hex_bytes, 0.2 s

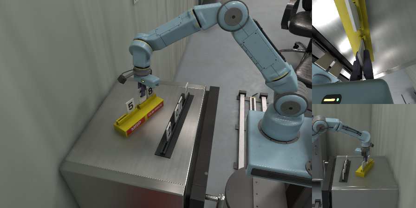R -98 610 796, -11 99 -13, -77 0 64, 4. Camera 717, -4 65 76, 100 6 0

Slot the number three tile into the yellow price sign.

7EF80486C800800800FFF
